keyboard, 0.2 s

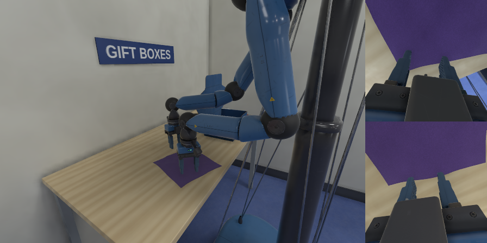R -53 407 842, 2 100 -3, -84 0 -54, 43. L 11 433 646, -1 100 1, 98 1 19, 55. Base. Camera 471, -1 31 95, 100 4 0

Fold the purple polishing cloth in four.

R> a6 f7 s3 q1 L> d16 r4 w5 q8 x2
